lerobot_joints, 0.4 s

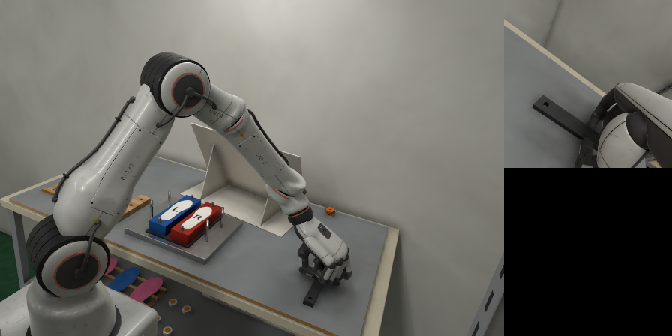R joints 29 27 108 -68 46 93, 530 -381 10, 0 0 -100, -1 -100 0, 7, tips 24 47 154, 25 88 156, 9 61 94, -14 58 84, -30 57 76. Torso joints 501. Base. Camera -344 -496 683, 85 34 -39, 42 -90 11
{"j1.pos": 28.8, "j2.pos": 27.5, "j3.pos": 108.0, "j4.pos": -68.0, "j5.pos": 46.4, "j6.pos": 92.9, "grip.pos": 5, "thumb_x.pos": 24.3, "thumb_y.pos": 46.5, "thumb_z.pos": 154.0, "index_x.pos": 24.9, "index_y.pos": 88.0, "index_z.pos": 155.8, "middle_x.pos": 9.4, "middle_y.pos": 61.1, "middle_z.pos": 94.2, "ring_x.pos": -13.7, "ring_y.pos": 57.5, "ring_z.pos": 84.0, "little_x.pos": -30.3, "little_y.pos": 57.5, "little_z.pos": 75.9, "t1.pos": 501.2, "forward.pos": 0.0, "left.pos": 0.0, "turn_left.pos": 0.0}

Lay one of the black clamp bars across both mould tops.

{"j1.pos": 28.9, "j2.pos": 24.3, "j3.pos": 108.3, "j4.pos": -65.8, "j5.pos": 47.2, "j6.pos": 88.0, "grip.pos": 0, "thumb_x.pos": 26.7, "thumb_y.pos": 67.5, "thumb_z.pos": 144.1, "index_x.pos": 28.2, "index_y.pos": 68.5, "index_z.pos": 145.6, "middle_x.pos": 9.4, "middle_y.pos": 62.1, "middle_z.pos": 90.2, "ring_x.pos": -14.7, "ring_y.pos": 59.8, "ring_z.pos": 80.4, "little_x.pos": -30.3, "little_y.pos": 58.5, "little_z.pos": 72.9, "t1.pos": 501.4, "forward.pos": -0.1, "left.pos": 0.0, "turn_left.pos": 0.0}
